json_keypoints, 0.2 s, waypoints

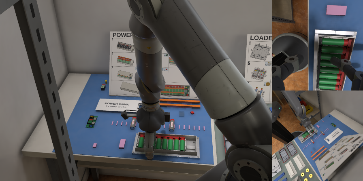R 493 -58 42, -3 3 -100, 69 -72 -4, 67, tips 0 -47 174, 30 124 158, 0 42 173, -30 125 157. Base. Camera -150 449 860, 67 -47 -57, -60 -79 -5
{"arm": {"points": [496.0, -61.6, 162.2, 462.9, -26.5, 44.2, 523.0, -88.6, 40.5], "thumb": [0.0, -47.4, 174.3], "index": [30.3, 123.5, 158.1], "middle": [0.0, 42.4, 173.2], "ring": [-30.3, 124.8, 156.6]}, "base": [0.0, 0.0, 0.000]}

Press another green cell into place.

{"arm": {"points": [495.1, -60.2, 145.5, 458.0, -22.0, 28.9, 520.8, -86.8, 22.7], "thumb": [0.0, -47.6, 174.2], "index": [30.3, 125.0, 157.4], "middle": [0.0, 46.1, 176.7], "ring": [-30.3, 124.6, 157.2]}}
